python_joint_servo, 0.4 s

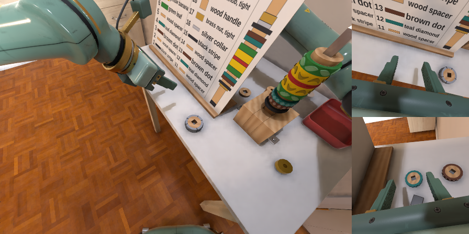R joints 100 36 -58 80 -121 64 -23, 812 -149 769, 58 54 -61, 67 -74 -1, 63. L joints 122 38 -83 123 95 -71 -127, 580 12 783, 35 -55 -76, -84 -54 0, 48. Torso joints 24. Base. Camera 307 -3 1029, 53 -2 -85, -5 -100 0
right.servo_j([1.752, 0.634, -1.017, 1.404, -2.112, 1.115, -0.404])
right.gripper.move(0.063)
left.servo_j([2.126, 0.656, -1.456, 2.154, 1.653, -1.245, -2.215])
left.gripper.move(0.048)
torso.move(0.024)
base.move(0.000, 0.000, 0.000)

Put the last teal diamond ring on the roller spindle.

right.servo_j([1.862, 0.469, -1.105, 1.136, -2.102, 1.217, -0.528])
left.servo_j([2.124, 0.656, -1.455, 2.154, 1.653, -1.243, -2.217])
